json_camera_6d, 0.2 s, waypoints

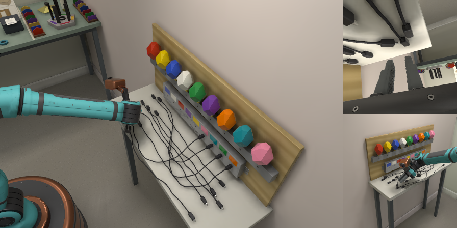R -209 -33 1248, -21 -12 97, -96 21 -18, 19. Camera 1761, 0 -69 -72
{"arm": {"position": [-0.209, -0.033, 1.248], "rotation": [0.178, 0.971, 0.157, -0.962, 0.206, -0.180], "gripper": 0.019}}

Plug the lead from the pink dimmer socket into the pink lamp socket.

{"arm": {"position": [-0.223, -0.036, 1.258], "rotation": [0.200, 0.965, 0.167, -0.944, 0.236, -0.233], "gripper": 0.019}}
